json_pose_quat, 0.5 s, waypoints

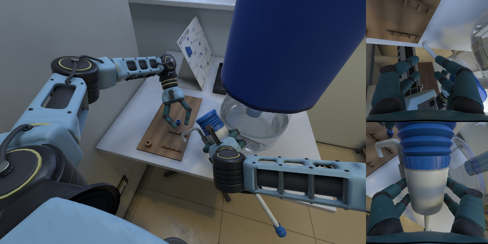R 456 120 852, 72 28 -64, 67 -53 52, 63, tips 19 -40 131, 19 39 131, -19 38 131, -19 -39 131. L 455 296 840, -40 -60 -70, 69 -70 20, 30, tips 19 23 131, 19 -23 131, -19 -22 131, -19 23 131. Base. Head 35 48. Camera 118 47 1312, 55 38 -74, 57 -82 0
{"right": {"position": [0.456, 0.120, 0.852], "rotation": [0.077, 0.768, 0.478, 0.419], "gripper": 0.063, "thumb": [0.019, -0.040, 0.131], "index": [0.019, 0.039, 0.131], "middle": [-0.019, 0.038, 0.131], "ring": [-0.019, -0.039, 0.131]}, "left": {"position": [0.455, 0.296, 0.840], "rotation": [0.232, 0.866, 0.314, -0.314], "gripper": 0.030, "thumb": [0.019, 0.023, 0.131], "index": [0.019, -0.023, 0.131], "middle": [-0.019, -0.022, 0.131], "ring": [-0.019, 0.023, 0.131]}, "base": [0.000, 0.000, 0.000], "head": [0.611, 0.837]}

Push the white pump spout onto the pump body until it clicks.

{"right": {"gripper": 0.048, "thumb": [0.019, -0.005, 0.121], "index": [0.019, -0.013, 0.109], "middle": [-0.019, -0.013, 0.109], "ring": [-0.019, 0.013, 0.109]}, "left": {"position": [0.482, 0.336, 0.831], "rotation": [0.176, 0.973, -0.123, -0.086], "gripper": 0.029, "index": [0.019, -0.024, 0.131], "middle": [-0.019, -0.023, 0.131]}}
